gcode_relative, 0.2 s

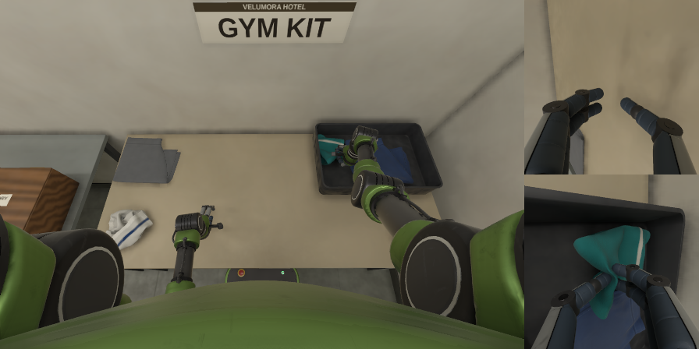R 648 -372 102, 51 8 -85, 86 0 52, 0, tips 0 -8 144, 12 9 145, -12 7 145. L 368 226 72, 67 -7 -74, -74 1 -67, 24, tips 0 21 145, 12 -20 146, -12 -20 146. Base. Head 0 64. Camera 95 -1 1028, 44 0 -90, 0 -100 0

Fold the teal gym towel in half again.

T1 G91 G1 X-0.9 Y0.5 Z0.8
T2 G91 G1 X0.0 Y0.0 Z0.0 A0.0 B0.0 C0.0 S23.9
